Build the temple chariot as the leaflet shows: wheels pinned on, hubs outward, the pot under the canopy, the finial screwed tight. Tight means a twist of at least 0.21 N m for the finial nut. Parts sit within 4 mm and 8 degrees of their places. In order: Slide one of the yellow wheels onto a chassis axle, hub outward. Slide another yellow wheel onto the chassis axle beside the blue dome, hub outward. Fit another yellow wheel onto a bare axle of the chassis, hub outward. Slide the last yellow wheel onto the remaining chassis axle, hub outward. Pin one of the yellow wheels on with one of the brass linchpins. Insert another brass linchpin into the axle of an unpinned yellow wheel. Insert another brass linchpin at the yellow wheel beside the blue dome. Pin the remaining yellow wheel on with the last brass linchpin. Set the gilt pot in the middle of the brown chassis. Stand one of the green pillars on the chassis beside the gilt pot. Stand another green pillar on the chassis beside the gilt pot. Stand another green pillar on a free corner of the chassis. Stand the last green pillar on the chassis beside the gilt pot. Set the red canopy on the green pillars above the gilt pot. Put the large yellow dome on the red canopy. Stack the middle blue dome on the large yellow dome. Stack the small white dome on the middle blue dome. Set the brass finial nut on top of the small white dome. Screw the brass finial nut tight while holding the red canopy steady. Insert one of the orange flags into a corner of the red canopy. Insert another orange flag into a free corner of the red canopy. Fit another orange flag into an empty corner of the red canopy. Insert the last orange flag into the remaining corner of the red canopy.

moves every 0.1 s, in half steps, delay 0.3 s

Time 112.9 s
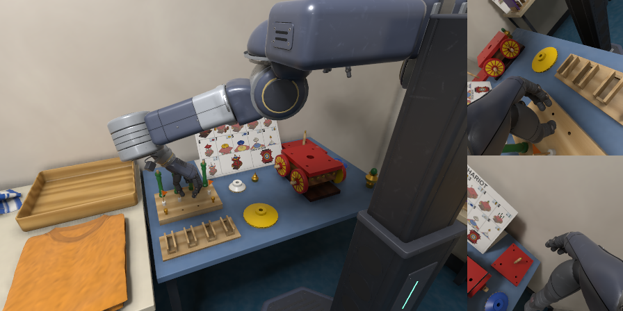C529 R609552521500600500450500586096t515488623i521606624m504606625r487607622l472604602e675544461 L457637432500600499400500493024t515473624i524433626m507434626r490460566l478461559e451552371

L459502489502482501500e502504501
L480502495
hold
L503498499500500500500
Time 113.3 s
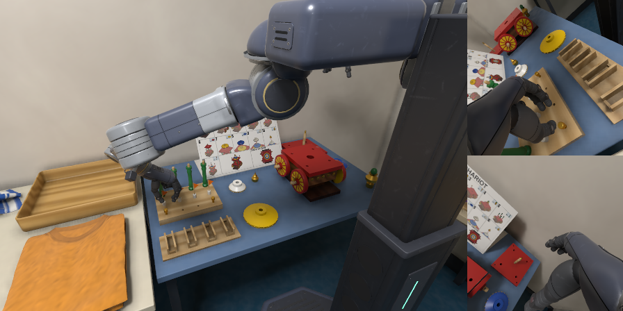C529 R609552521500600500450500586096t515488623i521606624m504606625r487607622l472604602e675544461 L440639428500600500405500469024t515473624i524433626m507434626r490460566l478461559e452554368

hold
hold
hold
hold
R503498499 L503498499
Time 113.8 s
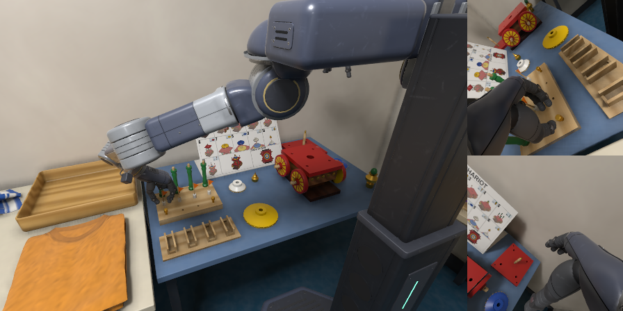C529 R609552522500600500450500586096t515488623i521606624m504606625r487607622l472604602e675544461 L438640427500600500406500465024t515473624i524433626m507434626r490460566l478461559e452554368

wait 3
L501516498
L500534500
L502540501
L501536498
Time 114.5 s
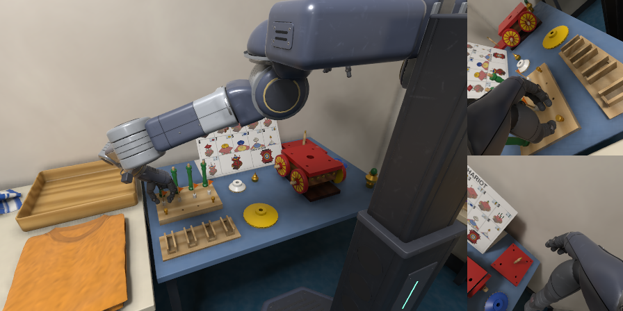C529 R609552522500600500450500586096t515488623i521606624m504606625r487607622l472604602e675544461 L438639428500600500406500465024t515473624i524433626m507434626r490460566l478461559e452554368

L502530496
L502522496
L503512499
hold
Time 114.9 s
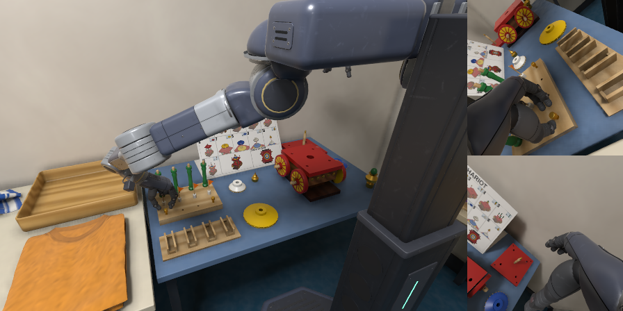C529 R609552522500600500450500586096t515488623i521606624m504606625r487607622l472604602e675544461 L438647428500600500406500465024t515473624i524433626m507434626r490460566l478461559e454559372

hold
hold
Lt500496500i500506500m500506500
hold
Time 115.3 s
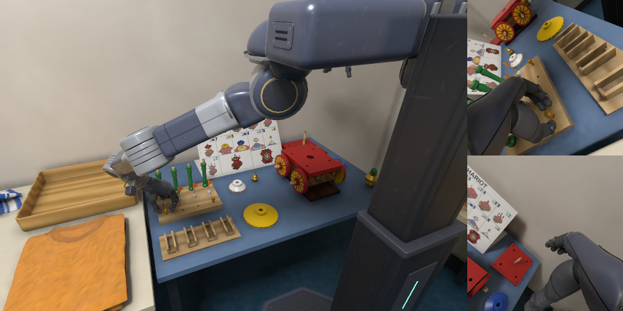C529 R609552522500600500450500586096t515488623i521606624m504606625r487607622l472604602e675544461 L438651428500600500406500465024t515473624i524433626m507434626r490460566l478461559e455561373

Li500506500m500506500
Lt500496501i500506500m500506500
Lt500497501i500506500m500506500
Lt500496500i500506500m500506500
Lt500493499i500506499m500506499
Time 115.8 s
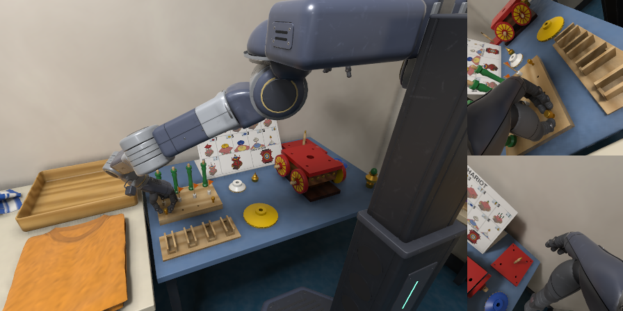C529 R609552522500600500450500586096t515488623i521606624m504606625r487607622l472604602e675544461 L438651428500600500406500465015t515469624i524439626m507439626r490460566l478461559e455561373

Lt500494498i500502499m500502498
Lt501488496i499504498m499505497r500500498l501500499
Lt501482494i498507497m499508496r500500497l501500497
L501486498t502482494i498509497m499509496
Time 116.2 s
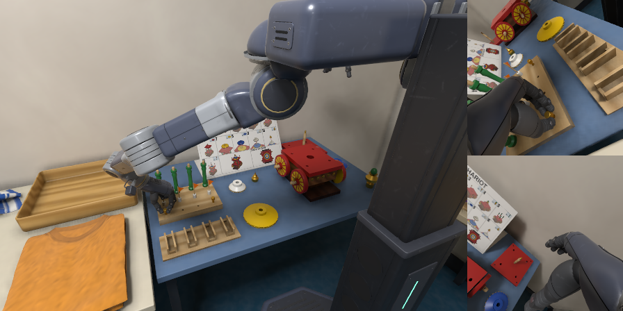C529 R609552522500600500450500586096t515488623i521606624m504606625r487607622l472604602e675544461 L438651428500600500406500465007t515467625i524445626m507445626r490460566l478461559e455561373

L501462498i498510496r500500497e491474482
L509442504500496500500r500500497l500500498e485462471
L526434510500494500500t501483494l500500498
L551444523500490500500i497508497r500500497l500499498
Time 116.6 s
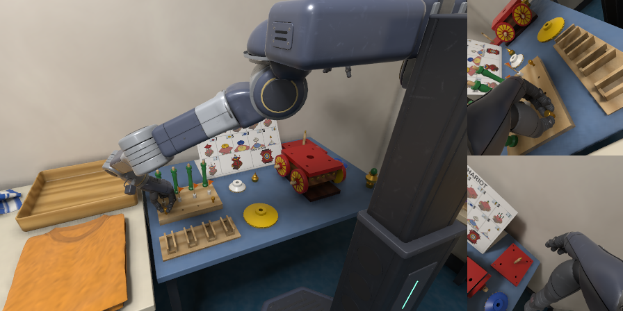C529 R609552522500600500450500586096t515488623i521606624m504606625r487607622l472604602e675544461 L438649428500600500406500465005t515464624i524445626m506445626r490460563l479461557e454561373

L578464536500484500500t501485495i497507497m499508496l501499498e501486467
L594476544500478500500r500499497l500499498e501490476
L598480546500478500500l500499498e499488484
L596480545500478500500t502484494i498509497e498492495
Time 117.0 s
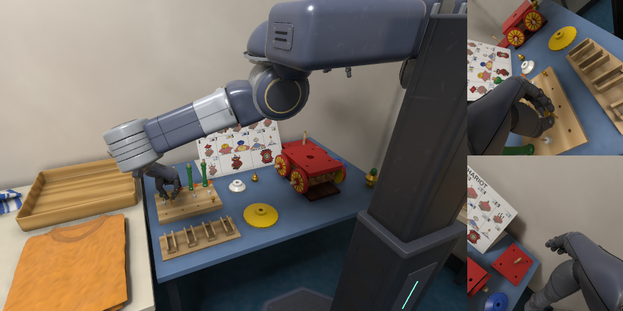C529 R609552522500600500450500586096t515488623i521606624m504606625r487607622l472604602e675544461 L446637432500600500409500459004t515464624i524446625m506445625r490460560l479460554e452553364

L595480547503478499500t502483494r499499498l500499498e497494505
L595480547503478499500e494490517
L598480546501478498500t501484494i498510496m500508496e490484529
L598480546501478498500r500498499e489478546
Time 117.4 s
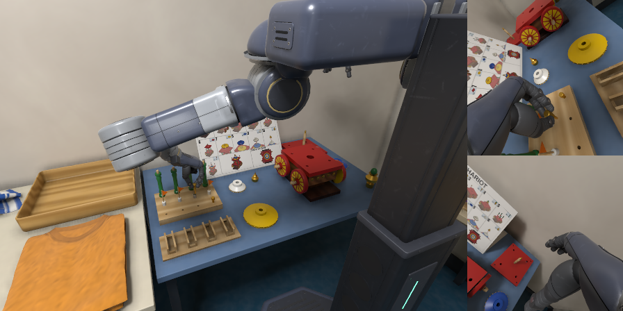C529 R609552522500600500450500586096t515488623i521606624m504606625r487607622l472604602e675544461 L467632442499600499417499445004t515464624i524445626m505445625r490459558l479459552e452551361

L596480545500478500500
L594482544500478500500
L593482543502478501500
L594480544503480499500e504478587
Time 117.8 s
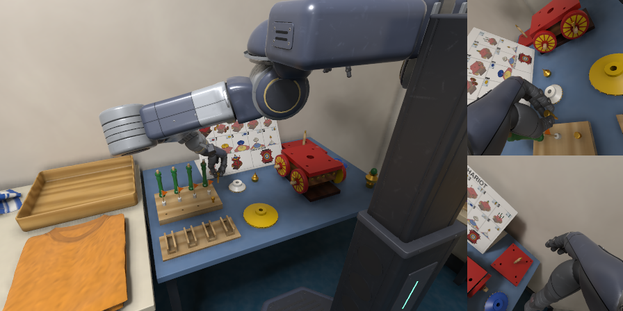C529 R609552522500600500450500586096t515488623i521606624m504606625r487607622l472604602e675544461 L488628453500600499427499432003t516464624i524445625m505445625r490458556l478458551e450547367

L597478543501480498500e515518574
L597480543501478498500t500486495i498509496
L595480547500476500500t500489497i498507497m501506497
L593480546500476500500
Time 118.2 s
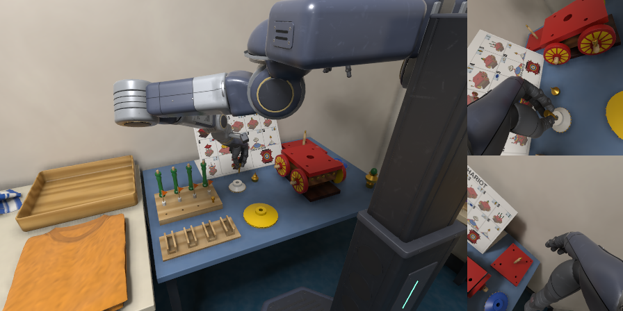C529 R609552522500600500450500586096t515488623i521606624m504606625r487607622l472604602e675544461 L509624463499600500438499422003t516464624i524445625m505445625r490457556l478458551e449539385

L593480546502476501500t500488496m500506497e552558576
L595480547502476501500t500485495i498507497m499507497e560546583
L595480547503478499500t500484495i498508497e570536585
L596482545503478499500t501483494i497509497m500508496e577526584
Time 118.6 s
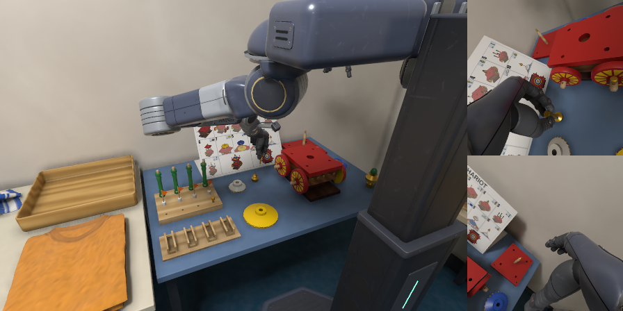C529 R609552522500600500450500586096t515488623i521606624m504606625r487607622l472604602e675544461 L530620473500600499452499412004t515465625i524446625m507445625r490457556l478458551e456552400

L594482544500478500500e586516584
L594482544500478500500e592508581
L596484545502478501500i498510496e598502572
L596486545502480501500e603494566
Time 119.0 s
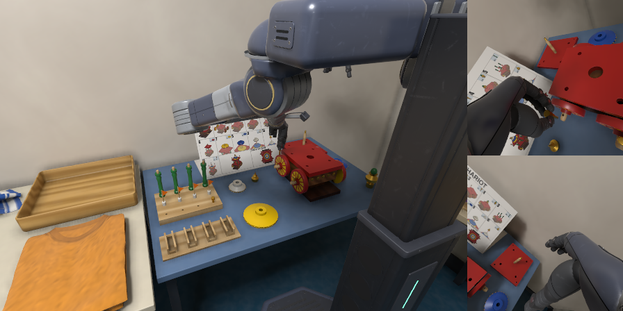C529 R609552522500600500450500586096t515488623i521606624m504606625r487607622l472604602e675544461 L552616484500600500468500405004t515464624i524445626m506445626r490457556l478458551e471560419

L597488543503480499500e608488557
L596492545503478499500e613486546
L596496545502478501500e621484535
L594504544502478501500e626482524
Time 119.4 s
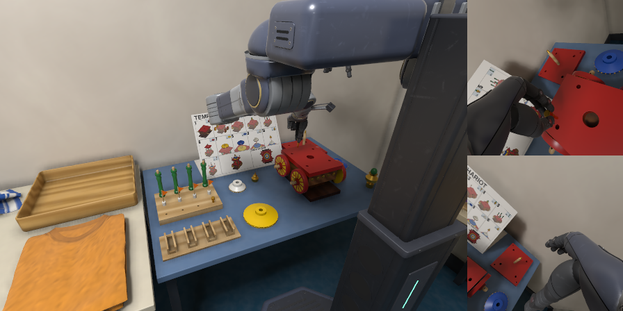C529 R610552522500600500450500586096t515488623i521606624m504606625r487607622l472604602e675544461 L570614493499600499482499402004t515464624i524446626m507445625r490457556l478458551e493560435

L593514543503480499500e632482511
L584528539501482498500
L562550528501486498500
L536558518503492499500
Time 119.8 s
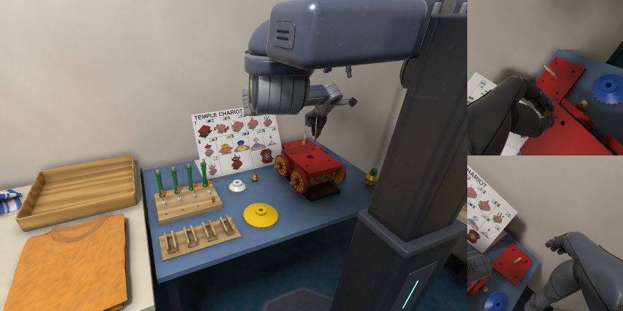C529 R610552522500600500450500586096t515488623i521606624m504606625r487607622l472604602e675544461 L594614505499600499501499400004t515464624i524446626m507445625r490457556l478458551e520557444

L513552509
L501536503
L496516498503500499500
L499502497
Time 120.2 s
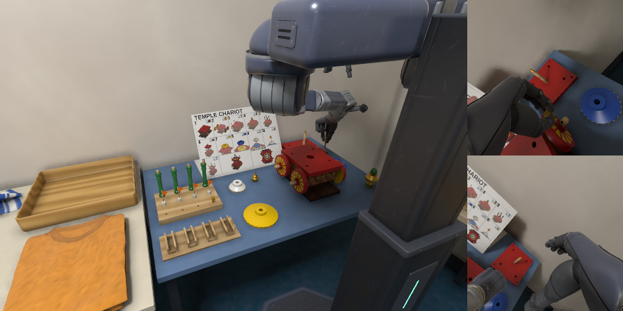C529 R610552522500600500450500586096t515488623i521606624m504606625r487607622l472604602e675544461 L607625510499600499510499400004t515464624i524446626m507445625r490457556l478458551e544556440

hold
hold
hold
hold
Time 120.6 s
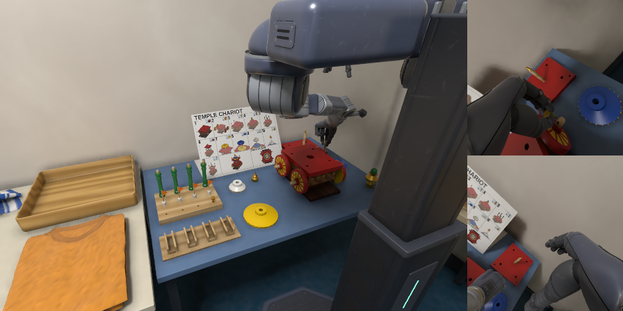C529 R609552522500600500449500586096t515488623i521606624m504606625r487607622l472604602e675544461 L607628511500600500510500400004t515464624i524446626m507445625r490457556l478458551e547558439

L495496497
hold
L495498496
hold
hold
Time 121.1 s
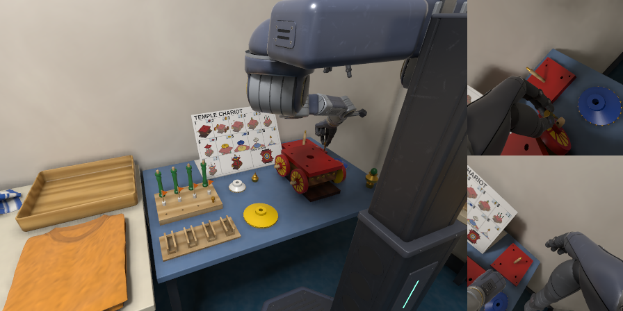C529 R610552522500600500450500586096t515488623i521606624m504606625r487607622l472604602e675544461 L607628511500600500510500400004t515464624i524446626m507445625r490457556l478458551e546558439

hold
L497500496
L494504495501500498500
L491508496
L491508496501500498500
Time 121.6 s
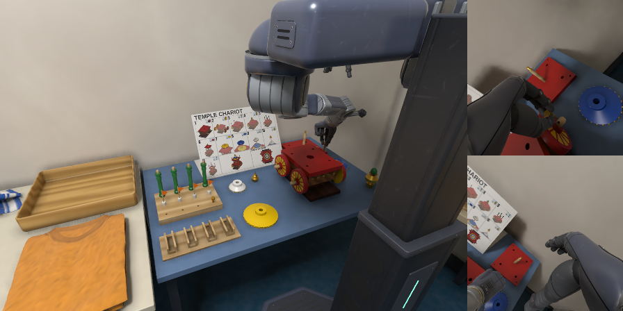C529 R610552522500600500450500586096t515488623i521606624m504606625r487607622l472604602e675544461 L606628511500600500510500400004t515464624i524446626m507445625r490457556l478458551e546558439

L492508494502500496500
L492506494
L491506496501500498500
L491506496501500498500
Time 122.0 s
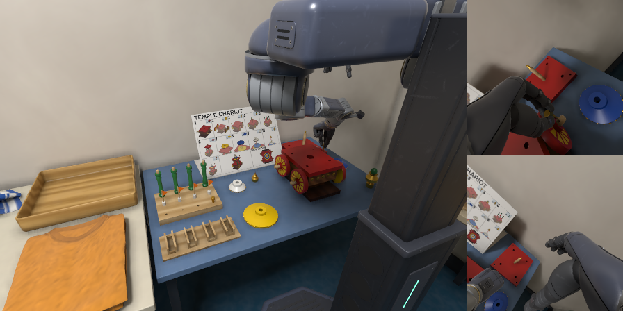C529 R609552522500600500450500586096t515488623i521606624m504606625r487607622l472604602e675544461 L605630510501600501510500400004t515464624i524446626m507445625r490457556l478458551e544559439

L494506495
L497506496
L499506497
L499506497
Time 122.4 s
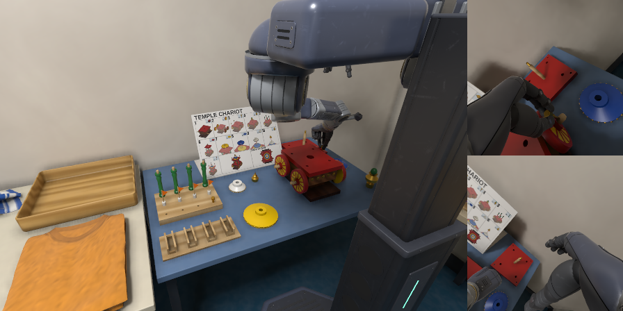C529 R609552522500600500450500586096t515488623i521606624m504606625r487607622l472604602e675544461 L604632510503600501510501400004t515464624i524446626m507445625r490457556l478458551e541561439

L499504497
L499502497
hold
L497502496
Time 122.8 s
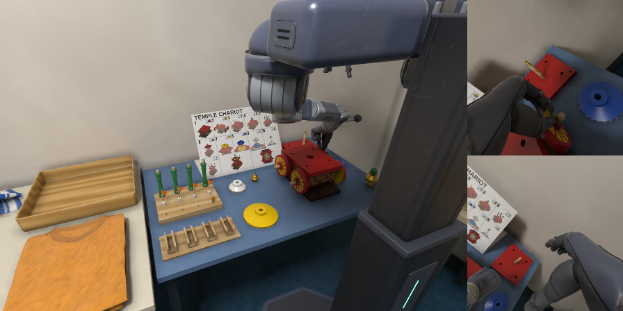C529 R610552522500600500450500586096t515488623i521606624m504606625r487607622l472604602e675544461 L604634510503600501510501400004t515464624i524446626m507445625r490457556l478458551e542561439

L497504496
L499506497
L499506497
L497508496
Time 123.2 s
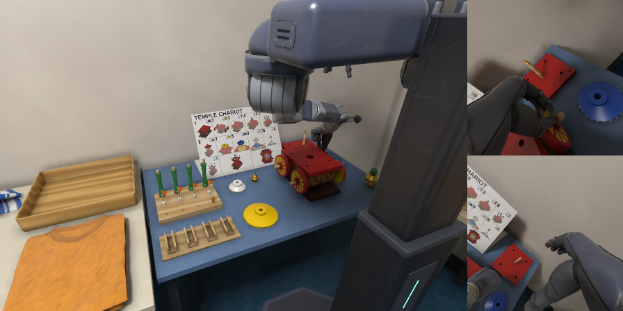C529 R609552522500600500450500586096t515488623i521606624m504606625r487607622l472604602e675544461 L604635510503600501510501400004t515464624i524446626m507445625r490457556l478458551e542562438

L499508497
L499506497
L497506496
L497508496
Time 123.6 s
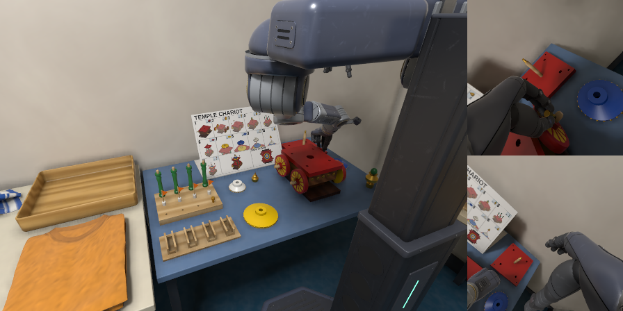C529 R610552522500600500450500586096t515488623i521606624m504606625r487607622l472604602e675544461 L604637510503600501510501400004t515464624i524446626m507445625r490457556l478458551e543562438

hold
hold
hold
hold
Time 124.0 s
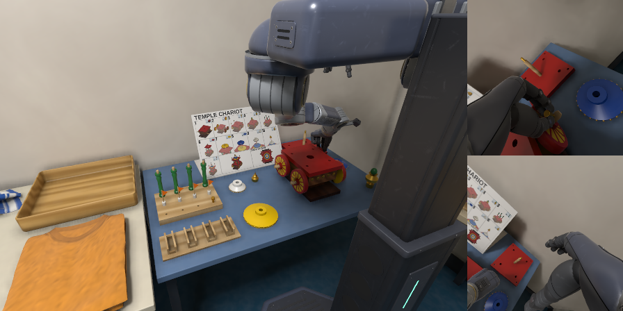C529 R609552522500600500450500586096t515488623i521606624m504606625r487607622l472604602e675544461 L604638510503600501510501400004t515464624i524446625m507445625r490457556l478458551e544563437

R499500497i501500500r500494501l500499500
Ri502500500m501500500r500467498l502482507
Rm502500500r502438474l505451500
Ri502500500r502445453l507438474
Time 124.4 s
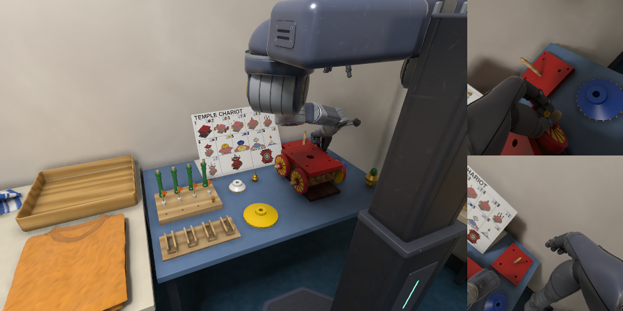C529 R609552522500600500450500586096t515488623i521606624m504606625r487607622l472604602e675544461 L604638510503600501510501400004t515464624i524446625m507445625r490457556l478458551e544563437

Rr503469452l505456455
Rr501493472l503484459
Rr500499491l500499480
Rr500500498
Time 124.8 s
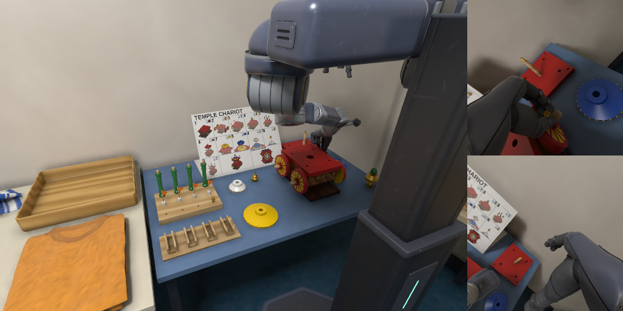C529 R609552522500600500450500586096t515488623i523605624m506606625r489546597l476554602e675544461 L604638510503600501510501400004t515464624i524446625m507445625r490457556l478458551e544563437

Rr500500498l501500498 L499498497
Rl501501499
Rr500500498 Lt501484494i497510495
Rr500500498
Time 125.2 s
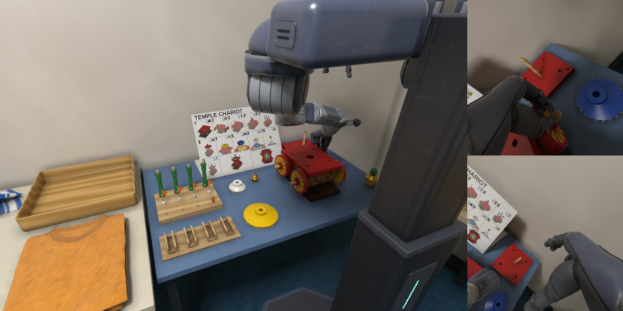C529 R609552522500600500450500586096t515488623i524605624m506606625r490539570l478538561e675544461 L604638510503600501510501400004t515464624i524446625m507445625r490457556l478458551e544563437

hold
Rr500501499
Rr500501499
hold
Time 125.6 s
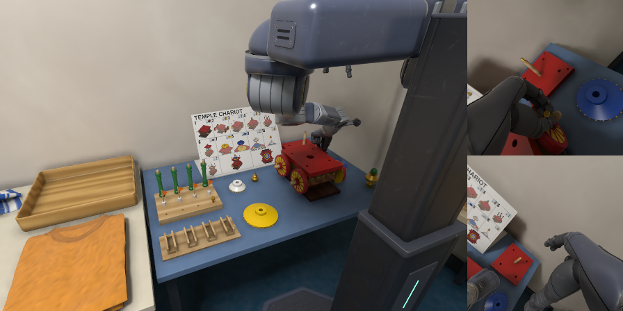C529 R610552522500600500450500586096t515488623i524605624m506606625r490539568l479539560e675544461 L604638510503600501510501400004t515465624i523446625m507445625r490457556l478458551e544563437

Rt500504501i500493501m500496500 Lt501487496i498508497m499506497
Rt500512501i500485501m500488500 Lt500496499i500503499m500502499
Ri500486501m500488500 Lt500501500i500499500m500499500
Rt500513500i500489500m500488500 Lt500502500i500498500m501498500
Rt500512500i500489500m500488500 Lt500503500i500497500m500497500
Rt500513500i500489500m500488500 Lt500504500i500496500m500495500
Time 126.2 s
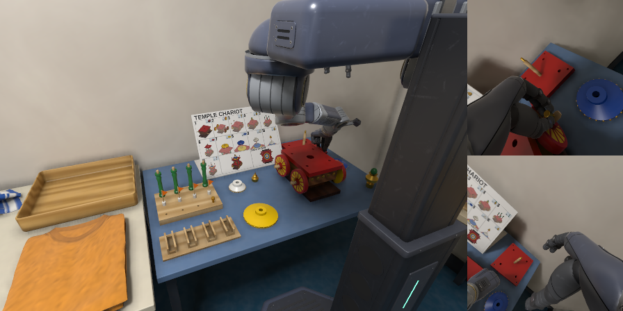C529 R610552522500600500450500586086t515496624i524594626m506598625r490540567l479539560e675544461 L604638510503600501510501400005t515465624i524445625m506445625r490457556l478458551e544563437

Rt500513500i500489500m500488500 Lt500508500i500490500m500489500r500502504l500502504
Rt500512500i500488500m500488500 Lt500505500i500492500m500491500l500501503
Rt500510500i500487500m501488500 Lt500502500m500495500r500502507l501502506
Rt500509500i500494500m501488500 Ll500501503
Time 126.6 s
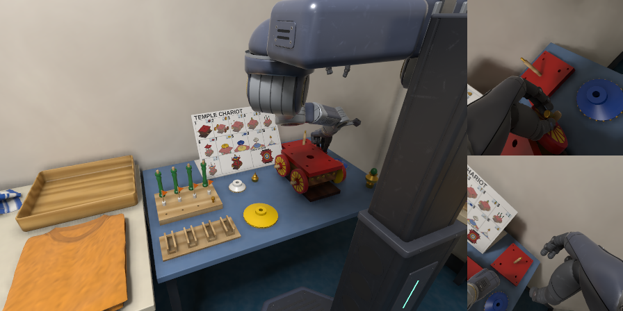C529 R610552522500600500450500586057t515511624i524580626m506584625r490540567l479539560e675544461 L604638510503600501510501400014t515469625i524441625m506441625r490457556l478458551e544563437

Rt500508500i500496500m500495500 Lr500500504
Rt500503500m500496500 Lr500500502l500500502
Rt500503500 Lr500500502
Rt500505499i499496499m500495499r500500499l500500499 Lr500500502
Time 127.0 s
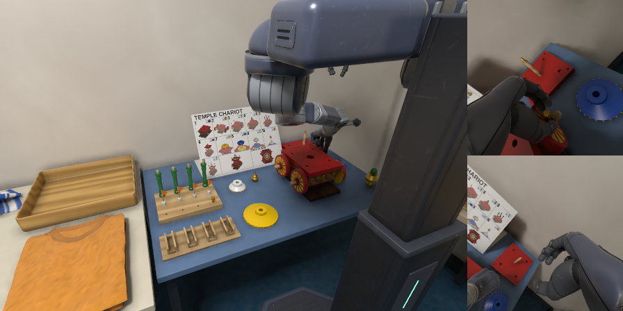C529 R610552522500600500450500586031t515523624i524568626m507569625r490540567l479539560e675544461 L604638510503600501510501400024t515473625i524434625m506434625r490460563l478461556e544563437

Rt500502500i500499500m500499500 Ll501500502
hold
hold
Rt500499500m500501500
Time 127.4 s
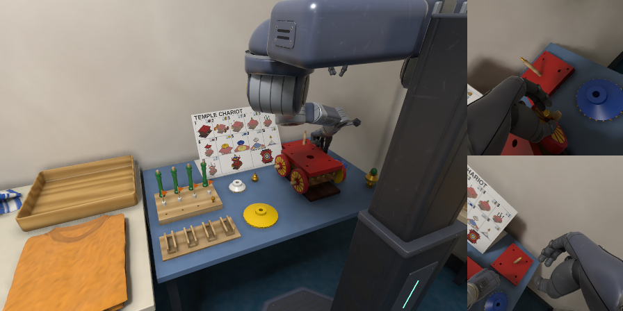C529 R610552522500600500450500586022t515528624i523565625m506565625r490540566l479539560e675544461 L604638510503600501510501400024t515473625i524434625m506434625r490459565l478461558e544563437

L499494497
L497480496
L495462496
L491440496
L481422493
L452426483500498500500
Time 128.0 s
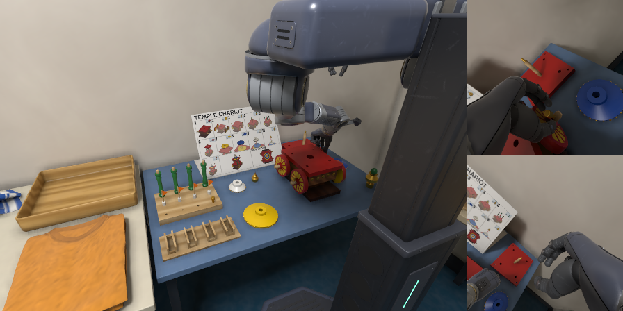C529 R610552522500600500450500586024t515527624i524566626m507566625r490540566l479539559e675544461 L604636510503600501510501401024t515473625i524434625m506434625r490459566l479461560e543562438

L426440475e404496513
L408452470e395498505
L404456469499498502500e398500495
L402460468e404502487
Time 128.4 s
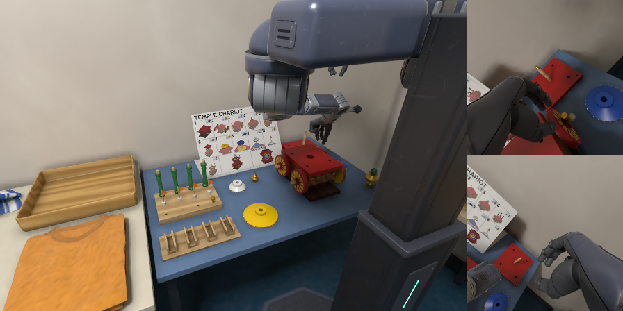C529 R610552522500600500450500586024t515527624i524566626m507566625r490540566l479539559e675544461 L601624509503600502510501401024t515473625i524434625m506434625r490459566l479461560e531560441

L404462469497498501500e408500479
L404462469497498501500e412498475
L404460469e416500468
L401460470497498501500e417494464
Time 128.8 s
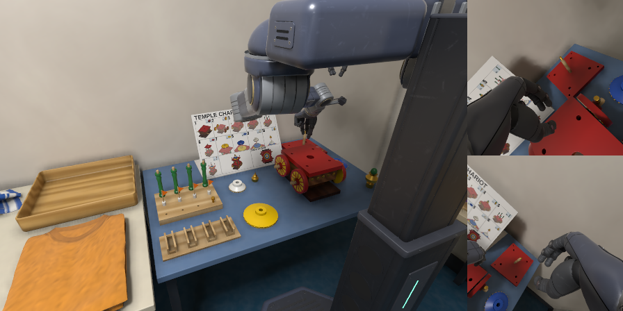C529 R609552522500600500449500586024t515527624i524566626m507566625r490540566l479539559e675544461 L578612503502600502512502401024t515473625i524434625m506434625r490459566l479461560e508560441

R495500496 L401460470e422490460
R478510485500496500500 L404460469499498502500e426490455
R460522474500492500500 L404460469499498502500e431488451
R441536462502488501500 L404460469497498501500e432488447
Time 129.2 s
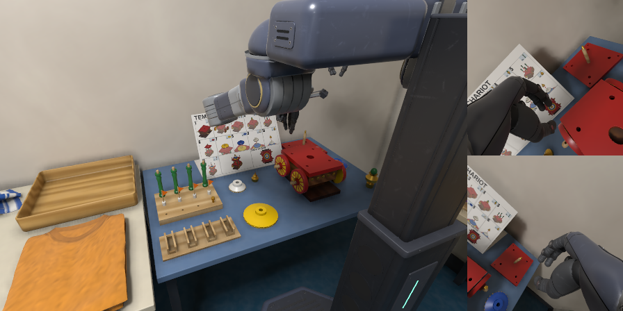C529 R610552522500600500450500586024t515527624i524566626m507566625r490540566l479539559e675544460 L557603496502600502513501401024t515473625i524434625m506434625r490459566l479461560e489560433

R427546453502486501500 L403460470e437486442
R420548450500484500500 L403460470499498502500e441486438
R418548449500484500500 L403460470499498502500e447484436
R419550447500484500500 L404460469e451484432
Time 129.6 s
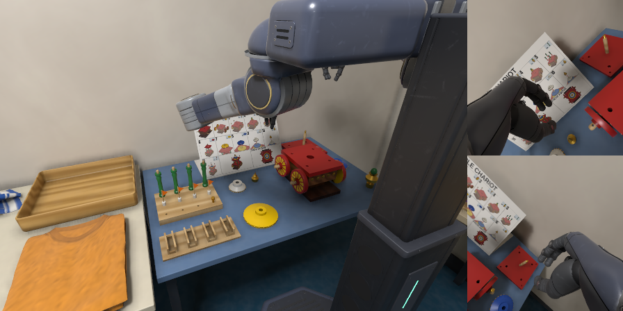C529 R602557517500600500445500583024t515527624i524566626m507566625r490540566l479539559e673548461 L536594490502600501515501401024t515473625i524434625m506434625r490459566l479461560e473558422

R421550448500484500500 L404458469499498502500e456484430
R422548451500484500500 L406458470e463484431
R422548451500484500500 L406460470499498502500e470484434
R423550449500486500500 L407462472e475484437
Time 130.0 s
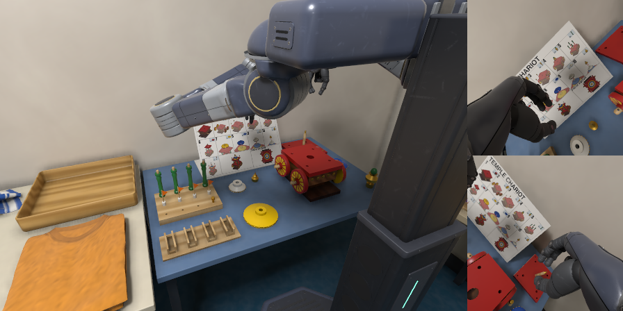C529 R584569506500600500435500576024t515527624i524566626m507566625r490540566l479539559e667554464 L515586484501600501516501401024t515473625i524434625m506434625r490459566l479461560e460554407

R423550449500486500500 L413464473498498499500e482486442
R422548451502484501500 L433470478e489490459
R422550451502484501500 L454478484500498500500e492490471
R424550452499484502500 L478488491e495494487
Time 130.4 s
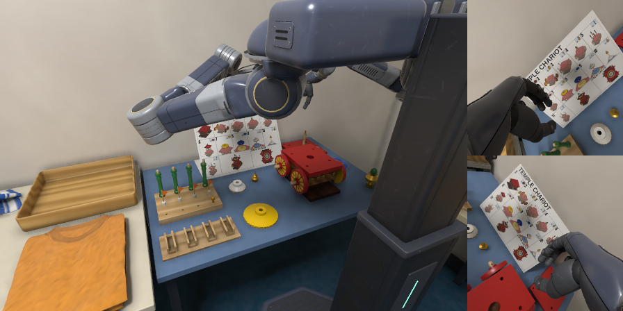C529 R566580496500600500427500568024t515527624i524566626m507566625r490540566l479539559e658559469 L494577477500600500517500401024t515473625i524434625m506434625r490459566l479461560e453551391

R424548452499484502500
R424550450500486500500
R424550450500486500500 L503500499
R424548451501484503500e436514504
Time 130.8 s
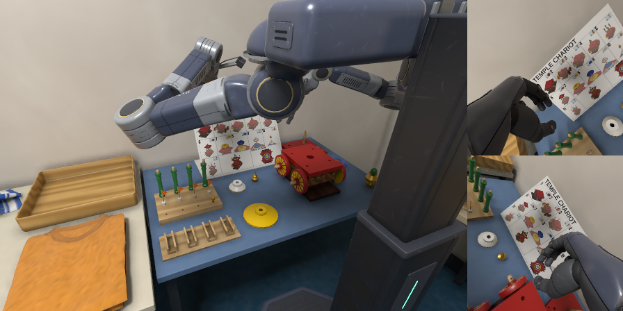C529 R549591485500600500419500559024t515527624i524566626m507566625r490540566l479539559e645564472 L482572474500600500518500402024t515473625i524434625m506434625r490459566l479461560e451549384

R424548450501484503500e435512501
R424548450500484500500e430512497
R424550451500484500500e427512494
R424550451501486503500e429510490
